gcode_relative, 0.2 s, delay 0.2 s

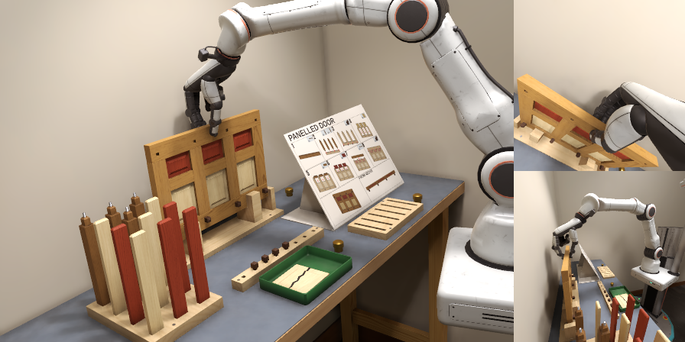R 787 -84 322, 2 0 -100, 95 -30 2, 16, tips 21 47 177, 34 83 178, 9 84 178, -15 61 79, -31 59 73. Base. Camera 99 1050 610, 42 -85 -30, -91 -41 -11

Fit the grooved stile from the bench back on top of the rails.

G91 G1 X-0.6 Y0.7 Z11.2 A0.0 B0.0 C0.0 S20.7
M100 (thumb) 0.1 -2.2 0.2
M100 (index) 0.3 2.8 0.2
M100 (middle) 0.2 2.7 0.2
